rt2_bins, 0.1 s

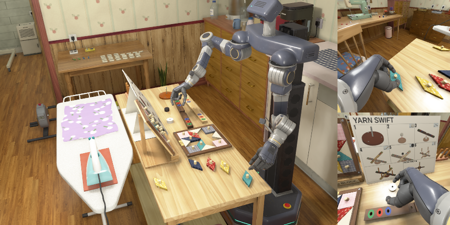R 491 -209 122, 28 50 -82, 87 -50 0, 31, tips 15 15 124, 15 78 125, 6 43 74, -10 40 66, -22 39 59. L 353 433 71, 52 -33 -79, -53 -85 0, 13, tips 15 -27 124, 15 -67 126, 7 -44 74, -10 -40 66, -21 -39 60. Base. Camera 1001 1509 1010, -22 -86 -47, -96 29 -7

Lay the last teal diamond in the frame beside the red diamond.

0 128 128 128 128 128 128 173 128 128 128 128 128 128 128 128 128 128 128 128 128 128 128 129 132 124 128 128 129 222 128 128 128 128 128 128 128 128 128 128 128 128 128 128 128 128 128 128
